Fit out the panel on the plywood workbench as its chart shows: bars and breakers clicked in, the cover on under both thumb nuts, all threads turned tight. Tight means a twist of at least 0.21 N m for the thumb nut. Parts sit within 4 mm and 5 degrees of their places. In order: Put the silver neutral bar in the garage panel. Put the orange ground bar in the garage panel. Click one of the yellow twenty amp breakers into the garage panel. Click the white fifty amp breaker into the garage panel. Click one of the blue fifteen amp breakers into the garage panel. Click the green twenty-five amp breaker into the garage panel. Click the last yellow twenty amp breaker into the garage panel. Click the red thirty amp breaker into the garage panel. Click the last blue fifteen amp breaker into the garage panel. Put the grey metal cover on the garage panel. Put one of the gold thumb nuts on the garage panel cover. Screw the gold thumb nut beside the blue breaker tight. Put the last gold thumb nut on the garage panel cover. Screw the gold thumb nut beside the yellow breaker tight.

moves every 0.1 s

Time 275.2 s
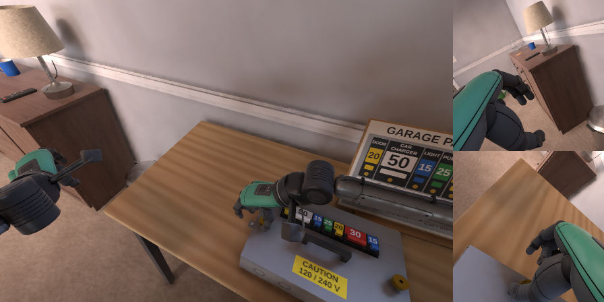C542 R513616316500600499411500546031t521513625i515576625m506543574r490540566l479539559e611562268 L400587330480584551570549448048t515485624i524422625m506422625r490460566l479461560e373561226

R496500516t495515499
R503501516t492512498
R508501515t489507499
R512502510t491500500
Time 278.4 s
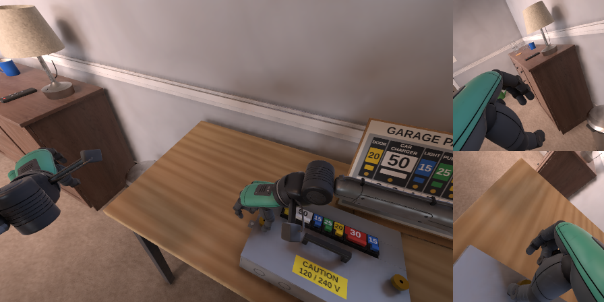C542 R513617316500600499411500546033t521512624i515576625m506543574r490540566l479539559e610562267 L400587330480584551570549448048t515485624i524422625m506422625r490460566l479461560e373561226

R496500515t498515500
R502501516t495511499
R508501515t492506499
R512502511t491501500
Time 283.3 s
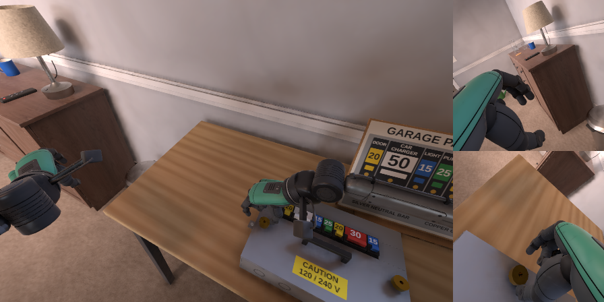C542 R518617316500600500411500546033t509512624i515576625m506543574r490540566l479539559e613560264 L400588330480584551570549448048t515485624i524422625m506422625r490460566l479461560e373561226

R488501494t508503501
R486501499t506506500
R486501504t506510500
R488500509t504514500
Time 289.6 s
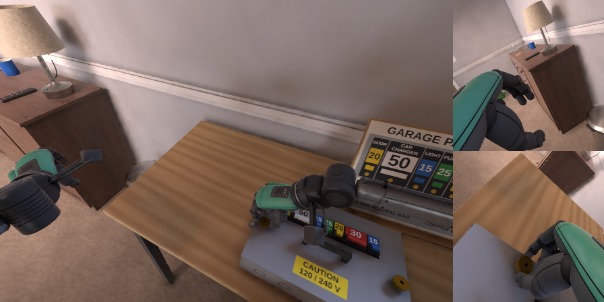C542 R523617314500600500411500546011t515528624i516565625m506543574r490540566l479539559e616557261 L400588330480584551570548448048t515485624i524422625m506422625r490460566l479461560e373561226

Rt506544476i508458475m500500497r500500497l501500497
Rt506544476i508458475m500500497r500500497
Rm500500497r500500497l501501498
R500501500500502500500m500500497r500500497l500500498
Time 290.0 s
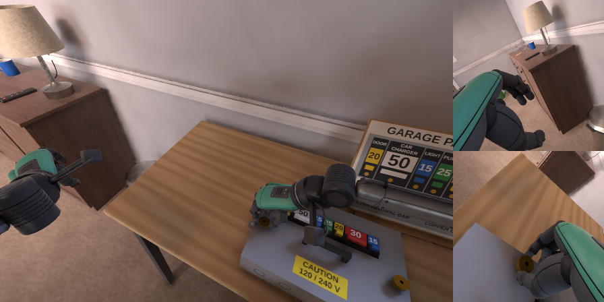C542 R523617314500600500411500546008t515531624i516564625m506544569r490540562l479540556e616557261 L400587330480584551570549448048t515485624i524422625m506422625r490460566l479461560e373561226

R499501500500509500500m500500497r500500497l500500498
R499501500500517500500
R499501500500523500500m500500497r500501497l500501498
R500501501500524500500
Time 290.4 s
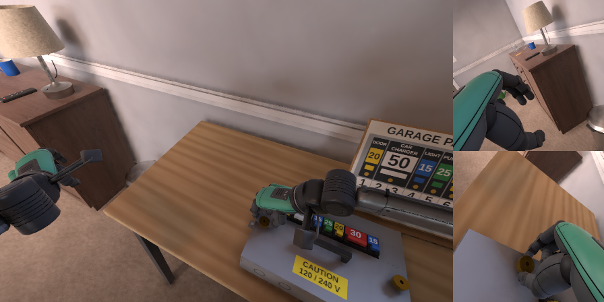C542 R522618314500600500422500562008t511531623i516564625m506544566r490540558l478540553e616558260 L400587330480584551570549448048t515485624i524422625m506422625r490460566l479461560e373561226

R500501501500524500500t511542477m500500497l500501498
R501501502500523500500
R501500502501515500500t515542477m500501498r500501499l500501499
R501500502501507500500
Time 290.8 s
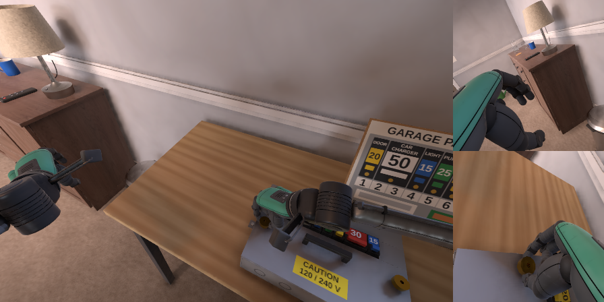C542 R522618314499600500442500582007t506532623i517563625m506544563r490541557l478541551e615561260 L400588330480584551570548448048t515485624i524422625m506422625r490460566l479461560e374561226

Rt519542477r500502499
R502500502500501499500
hold
Rt520542476i507459476
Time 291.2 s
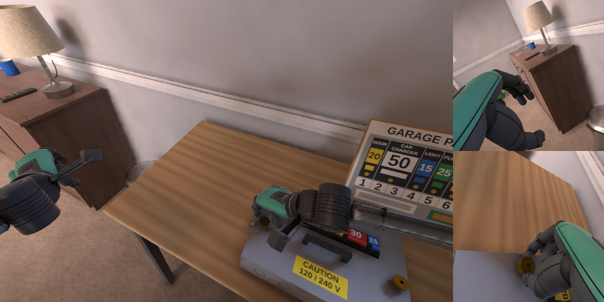C542 R522618314499600500443500582007t506532623i517563625m506545562r490543556l478542551e615562260 L400588330480584551570548448048t515485624i524422625m506422625r490460566l479461560e374561226

R502500502500503499500
R502501502500508500500t521543476
R502501502500511500500
R502500502500512500500
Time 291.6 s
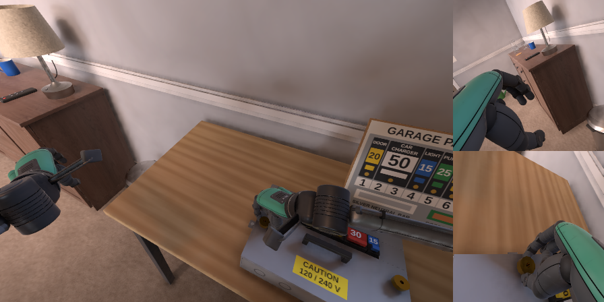C542 R522618314499600500448499585008t507531623i517564625m506545562r490543556l478542551e614563260 L400588330480584551570548448048t515485624i524422625m506422625r490460566l479461560e374561226

R501500502500509499500t521543475
hold
Rt522544474i508459476
hold
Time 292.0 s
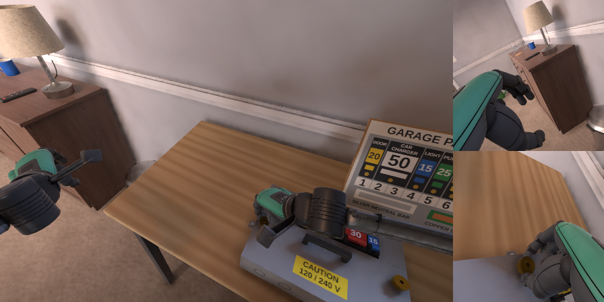C542 R522618314499600500456500590008t508531623i517564625m506545562r490543556l478542551e613564260 L400588330480584551570548448048t515485624i524422625m506422625r490460566l479461560e373561226

hold
R501501501500509500500
R502501501500517500500i508460477e493507506
R501501501500521500500
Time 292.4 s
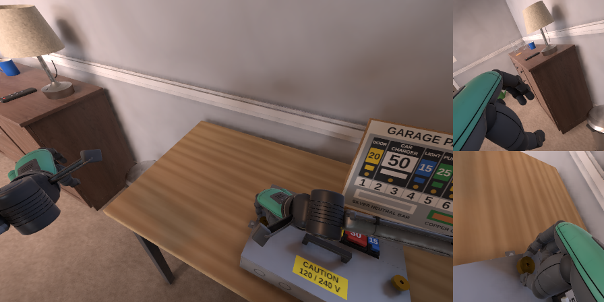C542 R522618314499600500465500594008t508531623i517564625m506545562r490543556l478542551e612566261 L400588330480584551570548448048t515485624i524422625m506422625r490460566l479461560e373561226

R501501501500519499500
R501501501500512499500
R502501501500506499500
hold
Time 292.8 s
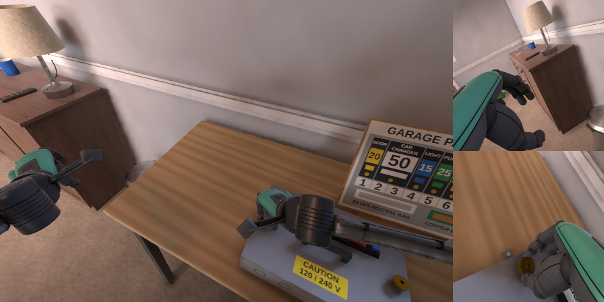C542 R522618314500600500480500598008t507531623i517563625m506545562r490543556l478542551e609569263 L400588330480584551570548448048t515485624i524422625m506422625r490460566l479461560e374561226

hold
R502501501500509500500
R502501501500517500500
R502501501500521500500
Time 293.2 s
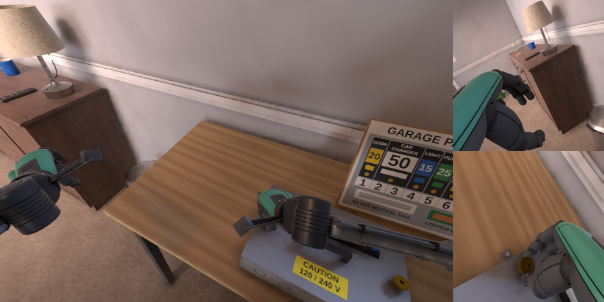C542 R522618314499600500490500599008t506531623i517563625m506545562r490543556l478542551e608571263 L400588330480584551570548448048t515485624i524422625m506422625r490460566l479461560e374561226

R502501501500519499500
R503501501500513499500
hold
R497500500i509462479
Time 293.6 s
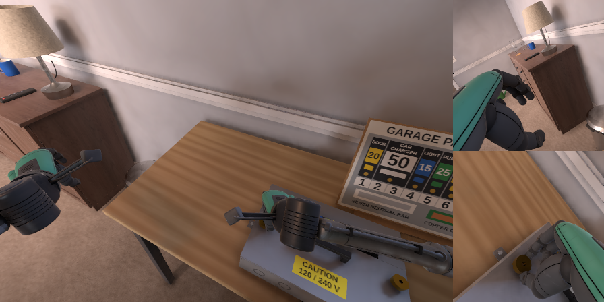C542 R523618314500600501508499600006t511532623i516562624m506545562r490543556l478542551e604575265 L400587330480584551570549448048t515485624i524422625m506422625r490460566l479461560e373561226

hold
hold
Rt511524491i504479492
Rt501500500i500499500
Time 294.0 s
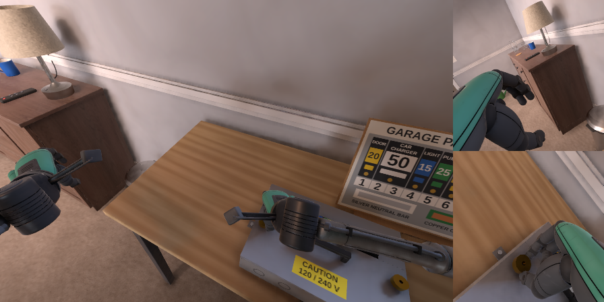C542 R524618314501600501508499600006t511532623i516562624m506545562r490543556l478542551e604575265 L400587330480584551570549448048t515485624i524422625m506422625r490460566l479461560e373561226

Rt501499500i500501500
Rt502500500i499501500
Rt503500500i500502500
Rt504500500i500502500
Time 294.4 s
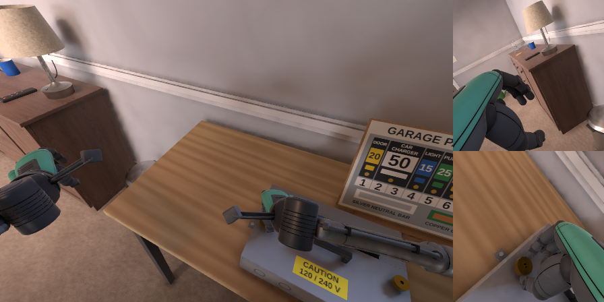C542 R523617314500600501508499600012t508528623i515564625m506545562r490543556l478542551e604575265 L400588330480584551570548448048t515485624i524422625m506422625r490460566l479461560e373561226

Rt506491500i500510500m500499504r500500503l501498502
Rt508487500i499512500m500499506r500499504l500499503
Rt508488500m500500506r500498507l501498506
Rt502496501i500503501m500500506l500500504
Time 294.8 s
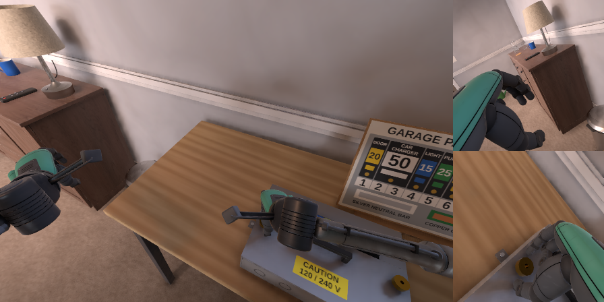C542 R523617314500600501508499600029t516516624i515576625m506544568r490541560l478540555e603575265 L400588330480584551570548448048t515485624i524422625m506422625r490460566l479461560e374561226

Rt499501501m500500506r499501503l500500502
Rr500500502l500500502
Rt499502500r500500502
Rr500499502
Rl501500501
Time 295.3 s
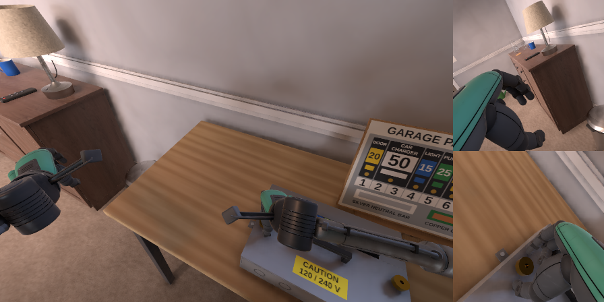C542 R523617314500600500508500600028t515517624i515576626m506544574r490541565l478540559e603575265 L400588330480584551570548448048t515485624i524422625m506422625r490460566l479461560e373561226

Rt500498500i500503500r500499501
R500497500t500492500i500508500
R500492500l500499501
R499482501500499500500
R498473505502497500500e500490511
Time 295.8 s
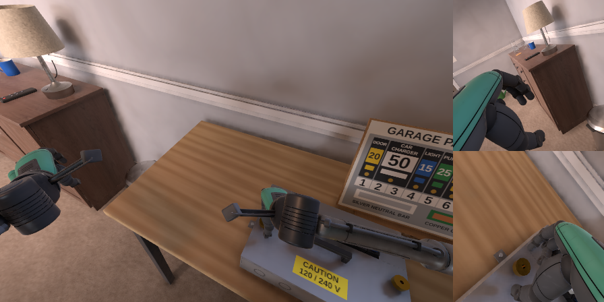C542 R523615314500600500508500600038t515510624i515583626m506544574r490540566l479539559e603575266 L400588330480584551570548448048t515485624i524422625m506422625r490460566l479461560e373561226

R493469518507491499500e500487514
R489469530512483498500
R486469536515475497500
R488469534516471497500
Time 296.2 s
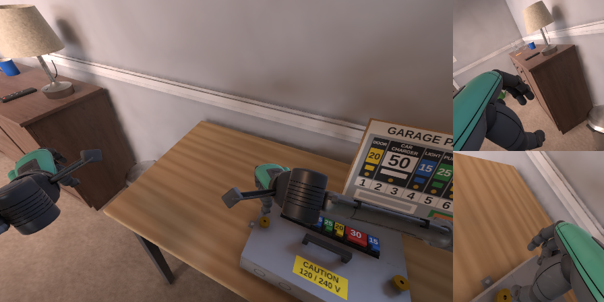C542 R519601325501599514486486598039t515509624i515584626m506544574r490540566l479539560e604569270 L400588330480584551570548448048t515485624i524422625m506422625r490460566l479461560e374561226

R493470519516469498500
R500471503514470499500
R504476490511474500500
R506481486508479501500
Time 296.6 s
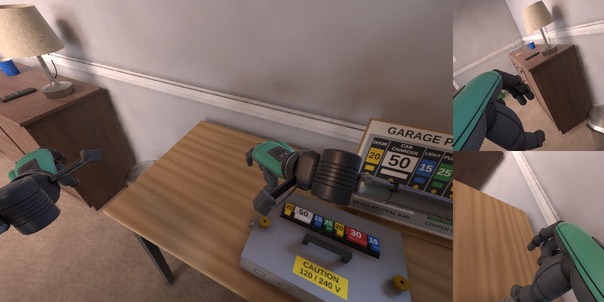C542 R517589329494595531450470581039t515509624i515584626m506544574r490540566l479539560e613559265 L400588330480584551570548448048t515485624i524422625m506422625r490460566l479461560e373561226

R505488488505485502500
R503493492503491502500
R501498496502496501500
R500500498501498500500
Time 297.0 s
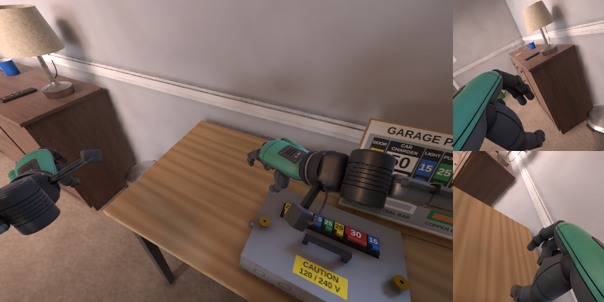C542 R518585326487593535439465571039t515509624i515584626m506544574r490540566l479539560e618553258 L400588330480584551570548448048t515485624i524422625m506422625r490460566l479461560e373561226

hold
R500501500
hold
hold
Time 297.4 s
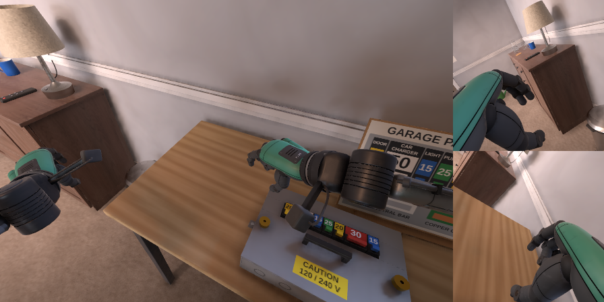C542 R518585326487593535438465570039t515509624i515584626m506544574r490540566l479539560e619552258 L400588330480584551570548448048t515485624i524422625m506422625r490460566l479461560e373561226

hold
hold
hold
hold
